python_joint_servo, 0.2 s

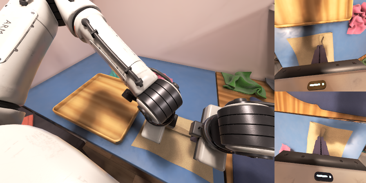R joints 118 16 -113 126 78 -67 14, 400 -28 19, 42 5 -91, -90 -11 -42, 2. L joints 121 24 -116 134 78 -72 27, 384 99 18, 42 6 -91, 90 11 42, 2. Torso joints 202. Base. Head 32 42. Camera 141 44 398, 63 39 -67, 53 -85 0
right.servo_j([2.062, 0.287, -1.973, 2.193, 1.366, -1.177, 0.249])
right.gripper.move(0.002)
left.servo_j([2.108, 0.425, -2.027, 2.340, 1.367, -1.262, 0.466])
left.gripper.move(0.002)
torso.move(0.202)
base.move(0.000, 0.000, 0.000)
head.move(0.558, 0.733)

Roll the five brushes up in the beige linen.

right.servo_j([2.060, 0.284, -1.979, 2.182, 1.353, -1.177, 0.245])
right.gripper.move(0.003)
left.servo_j([2.104, 0.431, -2.034, 2.331, 1.348, -1.258, 0.459])
left.gripper.move(0.003)
head.move(0.561, 0.733)
